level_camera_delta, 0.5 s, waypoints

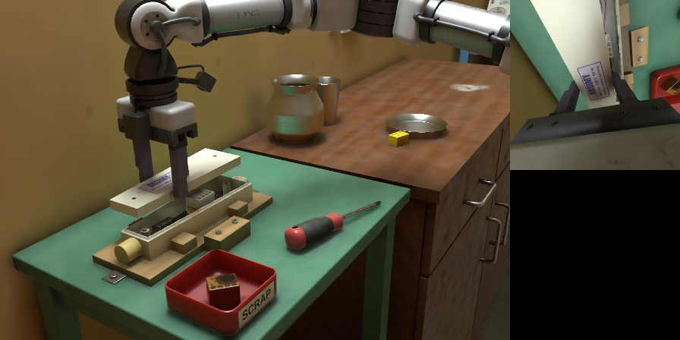R -142 319 724, 0 100 0, 79 0 -61, 60. Base. Camera 1179, -1 39 92, 100 3 0

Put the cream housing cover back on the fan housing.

R516510476500502500490 B500500500
